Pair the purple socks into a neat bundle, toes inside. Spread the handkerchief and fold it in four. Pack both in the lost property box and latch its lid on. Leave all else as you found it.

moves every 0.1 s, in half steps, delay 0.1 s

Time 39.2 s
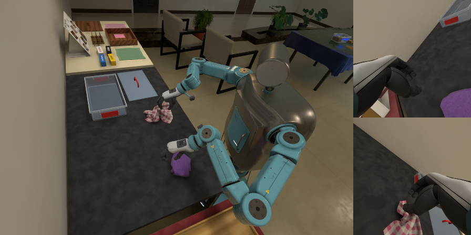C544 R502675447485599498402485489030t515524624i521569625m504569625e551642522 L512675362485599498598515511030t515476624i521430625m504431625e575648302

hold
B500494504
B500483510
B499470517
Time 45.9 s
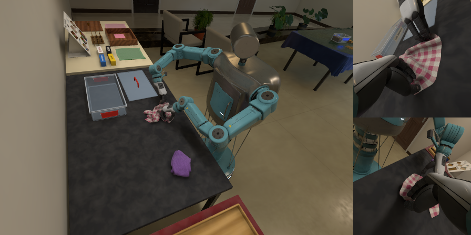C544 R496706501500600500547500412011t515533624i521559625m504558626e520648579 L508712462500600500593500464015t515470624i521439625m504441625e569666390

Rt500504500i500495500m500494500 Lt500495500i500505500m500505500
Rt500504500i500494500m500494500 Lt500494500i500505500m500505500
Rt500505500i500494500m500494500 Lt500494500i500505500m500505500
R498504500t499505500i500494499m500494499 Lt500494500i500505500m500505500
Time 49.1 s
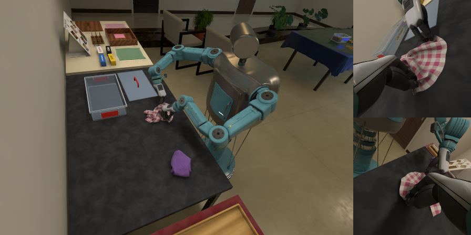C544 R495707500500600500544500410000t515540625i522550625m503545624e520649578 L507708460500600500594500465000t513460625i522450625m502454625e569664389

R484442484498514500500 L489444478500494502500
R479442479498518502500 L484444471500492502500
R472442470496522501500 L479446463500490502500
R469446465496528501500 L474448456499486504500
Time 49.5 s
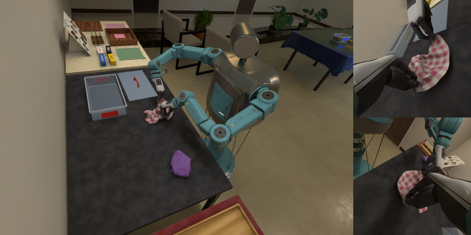C544 R490694495499600498532498405000t515540625i522550625m503544624e518645577 L504696454498600500596502471000t513460625i522450625m502454625e568658386

R463448460496532501500 L471452449499484504500e501468478
R460450458496534501500 L468452445499484504500
R458450457496536501500e483476479 L468452443499484504500
R458450455493538503500e483478477 L468454443501482504500
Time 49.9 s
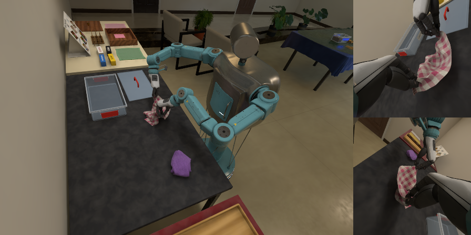C544 R482683486498600495508496400000t515540625i522550625m503544624e515642573 L497685443495600499598504482000t513460625i522450625m502454625e568652382

R458450457493538503500e483482475 L468454443501482506500
R458452455496536501500 L468454443499482506500
R458450455496536501500 L468452443499484504500
R458450457495536503500 L466452442499484504500
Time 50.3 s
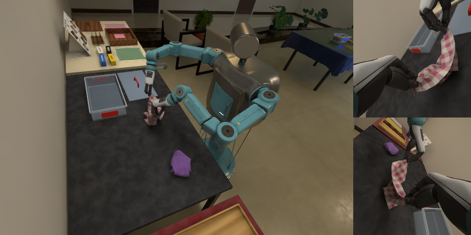C544 R472671475494600493478492403000t515541624i522550625m503544624e511638566 L489674429492600499600508496000t513460625i522450625m503454625e569647379

R458450457493536503500 L468452443499482506500
R458452457493538503500 L468454445499482506500
R458452455495538503500 L468456443499484504500
R460454456495536503500 L468456443499484504500
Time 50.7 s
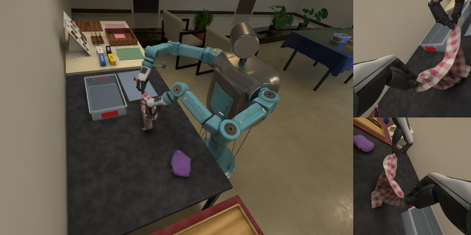C544 R464662467491599491456488411000t515541624i522550626m503544624e507633557 L483665418489599497599511507000t513460625i522450625m503454625e568641378

R460456456496536501500 L468458443499482506500
R458456457496536501500e488468444 L468460445499482506500
R458456455495536503500e491466440 L466460444499482504500
R458458455493536503500e493470436 L468460445499484504500
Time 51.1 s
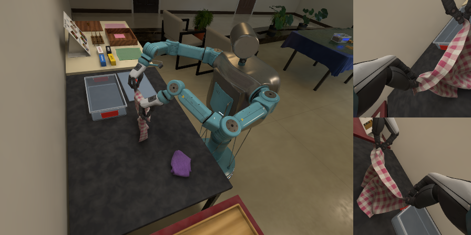C544 R455653458488599491434485426000t515541624i522550626m503544624e505627545 L476657406486599496597514520000t513460625i522450626m503454625e567636379

R458460455493538503500 L468460443499484506500
R458458457495538503500 L468460443499482506500
R462460458495534503500 L470462445499482506500
R463462460495532503500 L471464449499484506500
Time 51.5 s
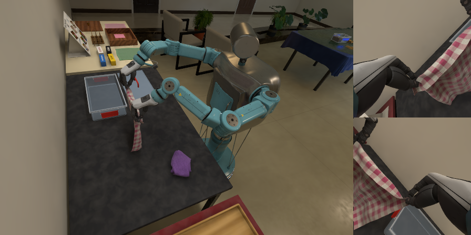C544 R446644448484598491417482447000t515541624i522550626m503544624e505621530 L470648394484598494593518532000t513460625i522450626m503454625e565630381

R469468465498528502500 L474470458499488504500
R476474472498522502500 L481476467500490502500
R486486486498512502500 L489486480500494502500
hold
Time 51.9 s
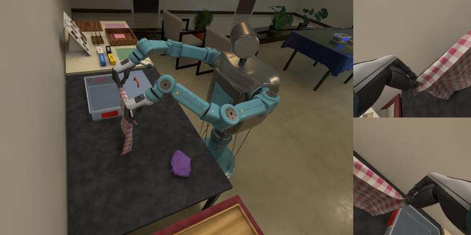C544 R441638443482598492410480461000t515541624i522550626m503544624e507617517 L465643386482598493590519539000t513460625i522450626m503454625e563626385

hold
R500500500500500502500
hold
hold
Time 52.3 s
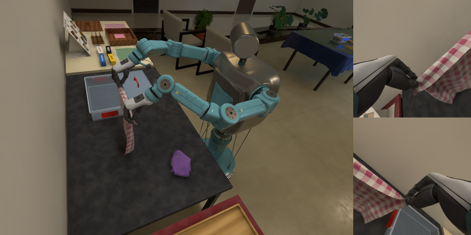C544 R441638443481598491410479461000t515541624i522550626m503544624e507617517 L465643386482598492590520539000t513460625i522450626m503454625e563626385

hold
hold
R508510503 L508508503
R517518507 L515516508e513510480
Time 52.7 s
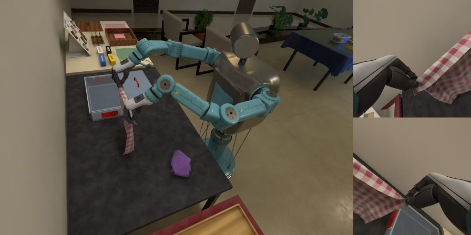C544 R441639443481598491410479461000t515541624i522550626m503544624e507617518 L466644387482598492590520539000t513460625i522450626m503454625e563627384

R525526512502502500500 L523526511
R530530513 L528528514
R536532515e492510539 L534530515
R540534518500500498500 L538530516
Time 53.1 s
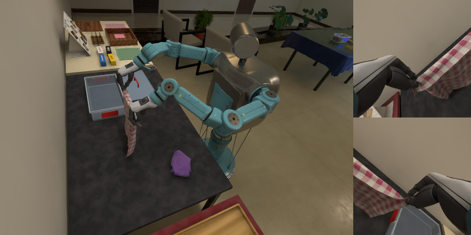C544 R449646446481598492410479462000t515541624i522550626m503544624e505620526 L473650390482598492590520539000t513460625i522450626m503454625e567631378

R546532519 L542528518
R550528519 L547526521
R553524522 L551522522
R557522525 L555522522
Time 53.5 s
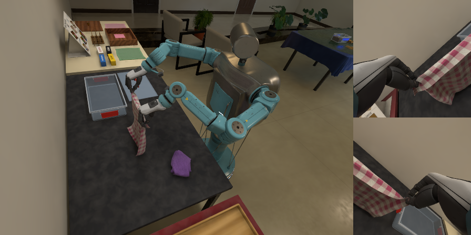C544 R458651450481598492410480461000t515541624i522550626m503544624e504623534 L481655394482598492590520539000t513460625i522450626m503454625e573636372

R559524525 L557524525
R559526525e501506535 L557526525e528514476
R557532525 L555530524e528514478
R557536525 L555532522
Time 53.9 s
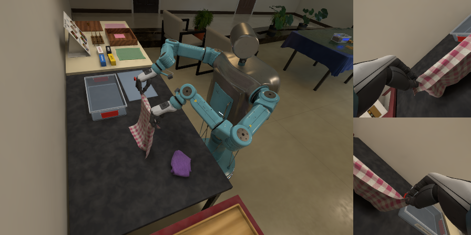C544 R471657455481598492410480462000t515541624i522550626m503544624e504626542 L493660399481598492590520539000t513460625i522450626m503454625e578640367

R557540523 L555538522
R557542523 L555540524
R557544525 L553542524
R555546524 L551544522
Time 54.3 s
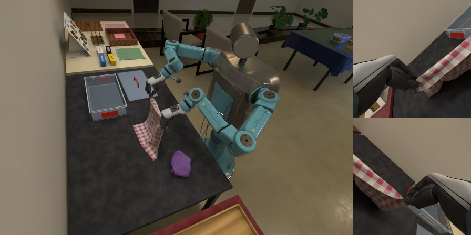C544 R483666461481598492410480461000t515541624i522550626m503544624e505630547 L505669404482598492590520539000t513460625i522450626m503454625e584646364

R551550522 L548546519500500500500
R548554519e502522510 L546550519
R548556519e503522508 L546552519e521524493
R548556519 L544554519e521522495
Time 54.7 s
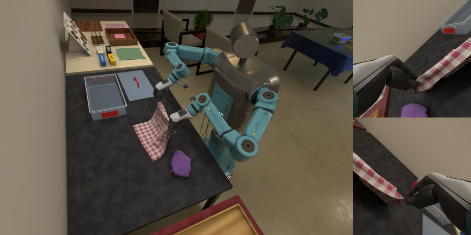C544 R493677465482598492410480461000t515541624i522550626m503544624e505635550 L515679408481598492590520539000t513460625i522450626m503454625e588652363

R546556519 L542552518
R544556519 L542552518
R544556519 L540552518
R542554518 L538550516
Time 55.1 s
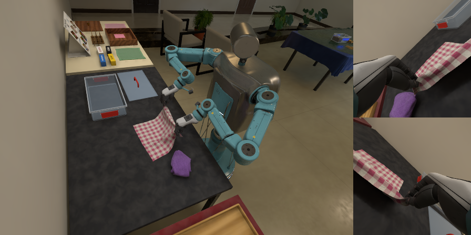C544 R503689469482598492410480461000t515541624i522550626m503544624e506643551 L524690412481598492590520539000t513460625i522450626m503454625e593658363

R538552516 L534548513
R536550515e507530497 L534548513
R536548515e507528497 L532546515
R532546513e507530497 L530542513
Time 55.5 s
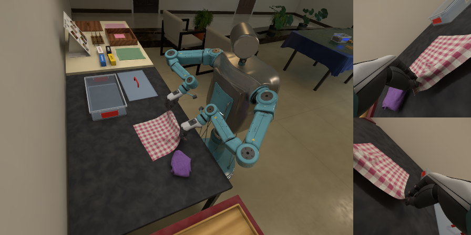C544 R511700473482598492410480461000t515541624i522550626m503544624e508650551 L531700415482598492590520539000t513460625i522450626m503454625e597664364

R529542512e508528497 L525538512
R525536510 L521534509
R517528507 L515526506
R511520506 L512520504
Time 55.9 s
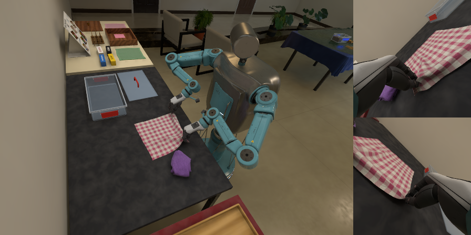C544 R516707475482598492410480461000t515541624i522550626m503544624e510655550 L536707417482598492590520539000t513460625i522450626m503454625e600668364

R506510503 L506510503
hold
R500500500
L500500500
hold
Rt502522490i497484493m502497498 Lt504475489i497516493m502505496
Rt501507496i499498498m501507500 Lt503491495i499502498m501495499
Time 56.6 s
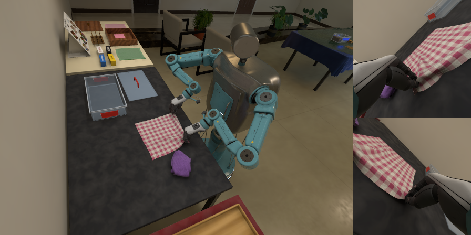C544 R517709475482598493410480461000t516541624i523550626m504544624e510656551 L537709418482598492590520539000t514460625i522450626m503454625e600669365

Rt500490499i499515501m500516501 L500498500500498500500t502509499i500486501m500481501
R500498500t499483500i498520501m500520501 Lt501515500i498480501m500482501
R500496500t498480501i498518499m500519501 L500498500t502518500i499479499m501483500
Rt499488501i499509499m500512501 L500498500t500511501i499489499m501491500
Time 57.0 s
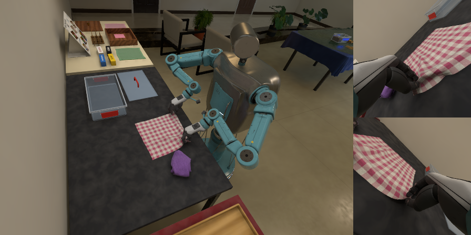C544 R517708475482598493410480461018t516531624i522565627m504561625e510656551 L537708418482598492590520539017t515469624i522437626m503437625e600669365

R500494500t500496500i500502499 L500494500t500504500i500497499
R500488500i500499500 L500486500
R500474500t500501500 L500474500500502500500t500499500e491484493
R500460500 L500460500e487478492
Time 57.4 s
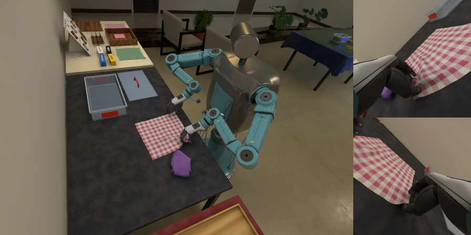C544 R517706475482598493410480462031t515524624i521570625m504570626e509655550 L537706418482598492590520539031t515476624i521431625m504431625e599667364

R492448501 L497448493502500498500e487472492
R479438503503500496500 L490438486503500496500
R459434502503500492500 L480434473503500492500
R439436503506500489500e495434536 L470434457504500486500
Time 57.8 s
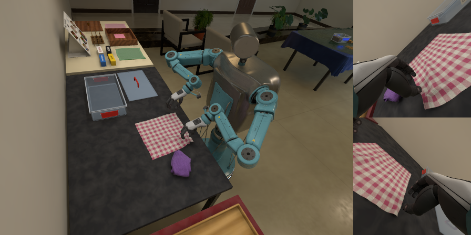C544 R514695476484598493410482461031t515524624i521569625m504570626e508647553 L535695416483598493590518539030t515476625i521431625m504431625e597660362

R424440505506500485500 L461438446506500485500
R416442506507500483500 L456442441506500485500
R421448504506500485500 L460450444506500485500
R431458504504500486500 L467458453506500487500
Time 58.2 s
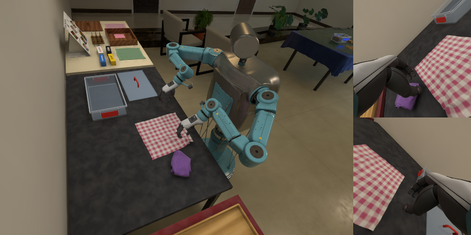C544 R498682477494600498408494461031t515524624i521569625m504570626e508635560 L528682404494600498592506540030t515476625i521431625m504431625e597650358

R453472503503500490500 L476472468505500491500
R479486503 L490488486
L498498498
hold
